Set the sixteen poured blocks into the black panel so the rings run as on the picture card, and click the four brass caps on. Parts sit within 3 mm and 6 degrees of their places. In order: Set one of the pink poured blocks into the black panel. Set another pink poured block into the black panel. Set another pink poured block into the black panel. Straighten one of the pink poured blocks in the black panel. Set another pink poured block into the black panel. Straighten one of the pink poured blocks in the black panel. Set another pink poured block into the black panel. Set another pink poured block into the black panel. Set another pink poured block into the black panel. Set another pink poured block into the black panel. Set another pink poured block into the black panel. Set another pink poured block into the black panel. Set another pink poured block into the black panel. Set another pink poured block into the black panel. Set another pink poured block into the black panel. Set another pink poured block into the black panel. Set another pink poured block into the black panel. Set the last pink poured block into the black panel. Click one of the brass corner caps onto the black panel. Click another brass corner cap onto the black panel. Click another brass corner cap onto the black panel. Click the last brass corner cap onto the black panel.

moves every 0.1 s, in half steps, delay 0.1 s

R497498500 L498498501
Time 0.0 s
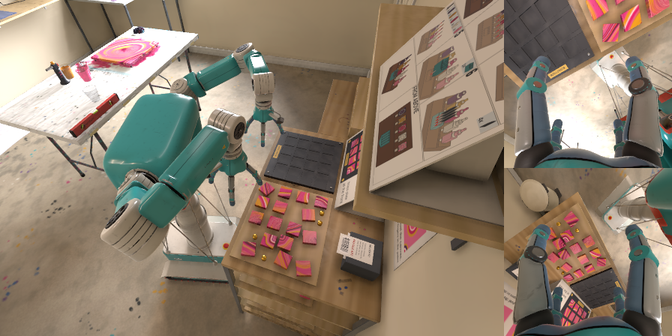C550 R482653360499600500509500600126t500427623i572500623m500572623r428500623e439613305 L505673438501600500491500400126t500573623i573500623m500427623r427500623e491632509

B497500496
B488500484
B478501468
L488492497 B468500454
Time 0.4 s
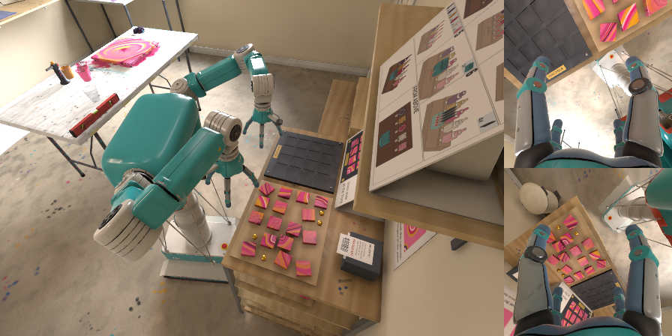C550 R474653358499600500513500599126t500427623i572500623m500572623r428500623e428613305 L501674435500600500486500401126t500573623i573500623m500427623r427500623e490633506

B460499442
R497498500 B455499429
L500498500 B452499419
L499498498 B451497414
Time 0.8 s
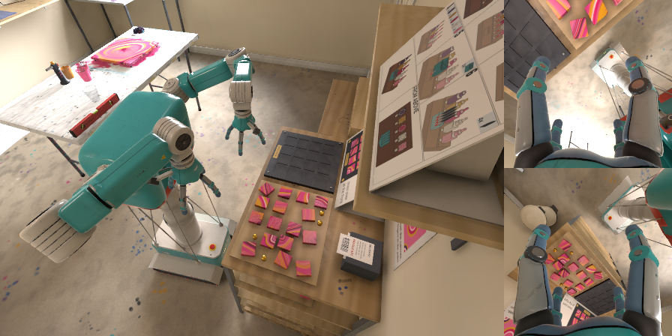C550 R444653353499600500528500596126t500427623i572500623m500572623r428500623e391614307 L482673425501600500472500404126t500573623i573500623m500427623r427500623e481632497

B453497412
R496496501 B460495418
B468493425
R506500498 B477493436
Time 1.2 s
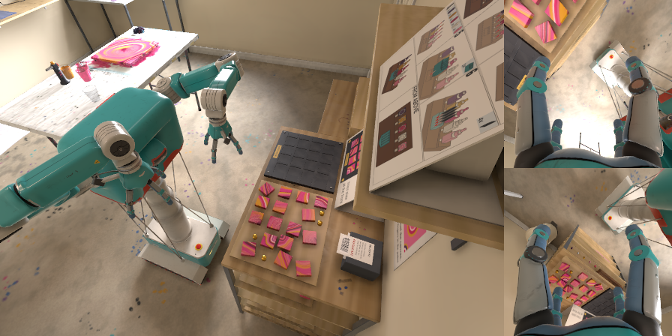C550 R414653351499600500542500591126t500427623i572500623m500572623r428500623e355614313 L463673416501600500457500409126t500573623i573500623m500427623r427500623e474632487

B488492452
L503498500
R506500498 L504500499
R504498502 L504498505
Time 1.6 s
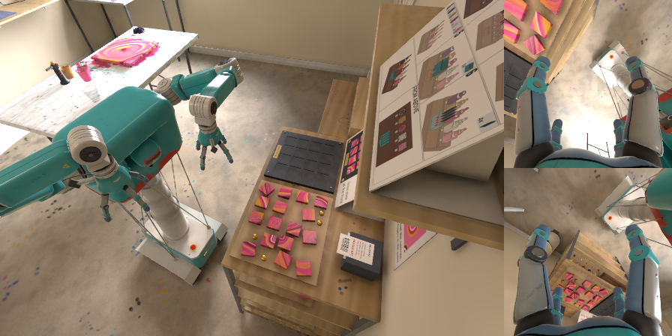C550 R405653348499600500549500587126t500427623i572500623m500572623r428500623e342614316 L459674409500600500450500413126t500573623i573500623m500427623r427500623e475632479

hold
hold
hold
hold
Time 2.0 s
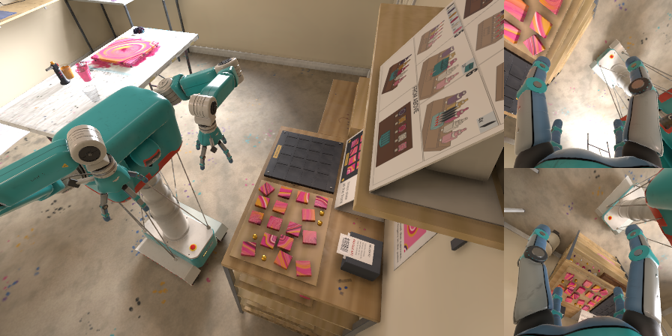C550 R404653349499600500550500587126t500427623i572500623m500572623r428500623e342613317 L458673410501600500450500413126t500573623i573500623m500427623r427500623e475632480

hold
hold
B501500498
B507500490
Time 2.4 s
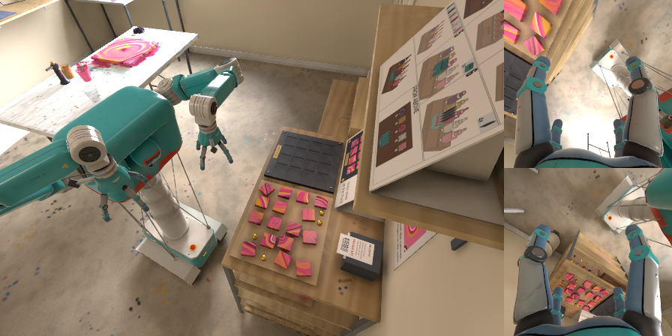C550 R404653349499600500550500587126t500427623i572500623m500572623r428500623e342613317 L458673410500600500450500413126t500573623i573500623m500427623r427500623e475632479

B517500477
B527499466
B535499459
R500498500 L502498499 B541498449
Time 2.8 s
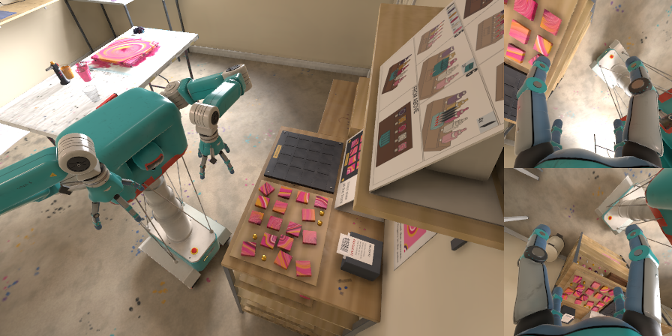C550 R401653339499600500560500580126t500427623i572500623m500572623r428500623e336614314 L462673393501600500440500420126t500573623i573500623m500427623r427500623e488632460

B545496443
L498498497 B547494442
B547492446
B545491453
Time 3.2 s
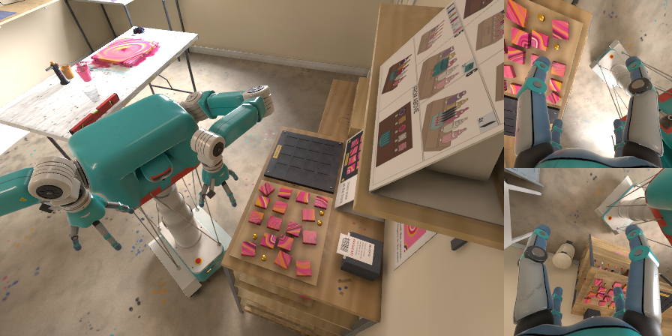C550 R394653322499600501576500565126t500427623i572500623m500572623r428500623e325614313 L466673360500600500423500436126t500573623i573500623m500427623r427500623e506632420

B540489464
B534488475
L498496504 B526487488
R501496504 L499496506 B517485503
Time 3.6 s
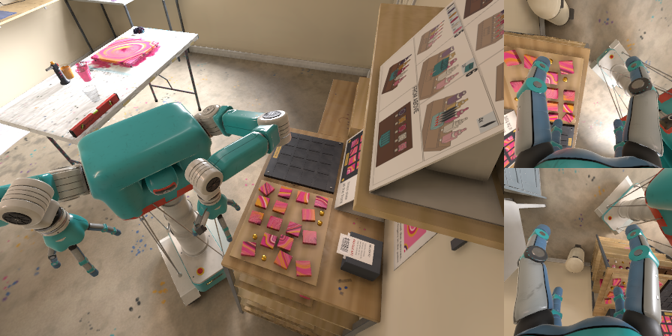C550 R389653312499600501585500553126t500427623i572500623m500572623r428500623e320614313 L466673340500600500415500447126t500573623i573500623m500427623r427500623e513632397

R499496506
hold
hold
hold
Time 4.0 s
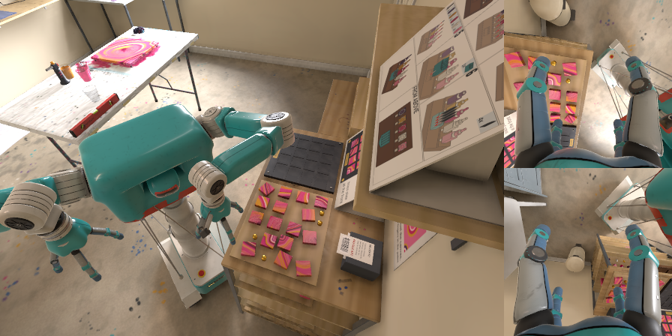C550 R393653310499600501584500555126t500427623i572500623m500572623r428500623e323613309 L468673340500600500416500446126t500573623i573500623m500427623r427500623e515632394

hold
hold
hold
hold
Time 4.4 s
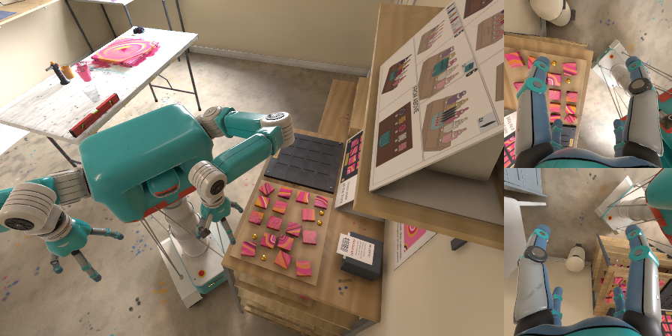C550 R393653310499600501584500555126t500427623i572500623m500572623r428500623e323614309 L468673340500600500416500445126t500573623i573500623m500427623r427500623e515632394

B500500500
B503500500
B509500499
B509500500
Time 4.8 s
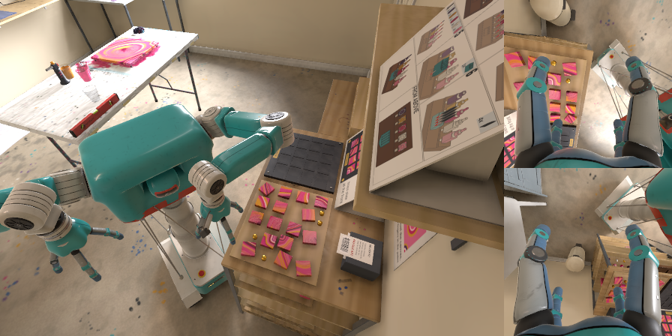C550 R393653309499600501584500555126t500427623i572500623m500572623r428500623e323613308 L469673338501600500416500446126t500573623i573500623m500427623r427500623e516632392

hold
hold
hold
hold
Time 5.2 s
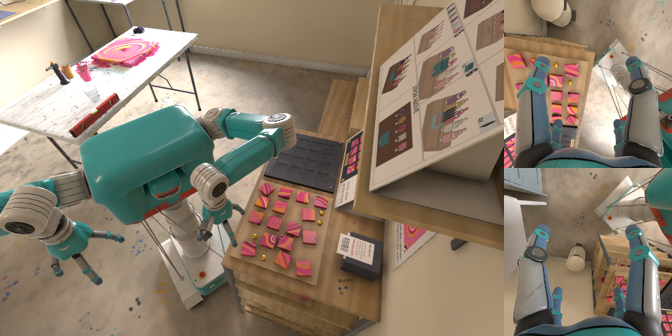C550 R394652308499600500583500555126t500427623i572500623m500572623r428500623e324613307 L469673338501600500416500445126t500573623i573500623m500427623r427500623e516632392

hold
hold
hold
hold
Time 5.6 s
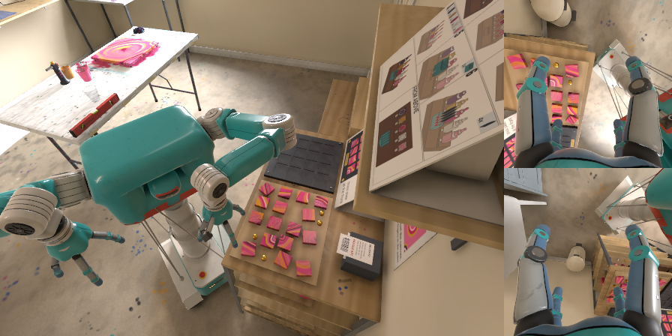C550 R394653307499600501584500555126t500427623i572500623m500572623r428500623e324614307 L470673337500600500416500445126t500573623i573500623m500427623r427500623e516632392

hold
hold
R500490503e503508488 L500490503e500500497
R498476504e508512474 L500476503e502492496
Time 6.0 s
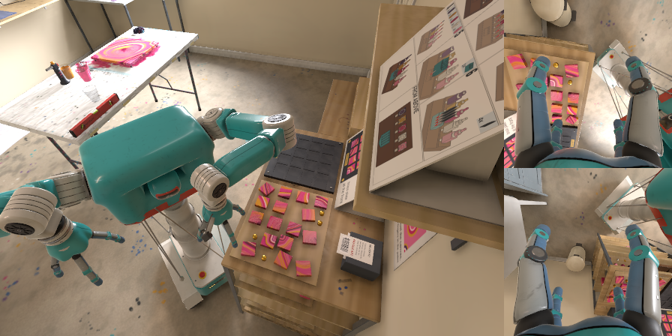C550 R394652308499600501583500555126t500427623i572500623m500572623r428500623e325614306 L470673338500600500416500445126t500573623i573500623m500427623r427500623e516632392

R498462501e512506469 L498460501e499480496
R498450501e514498472 L498450501e498472497
R498448501e515492477 L498448501e498470497
R498452501e516488481 L500450503e498468497
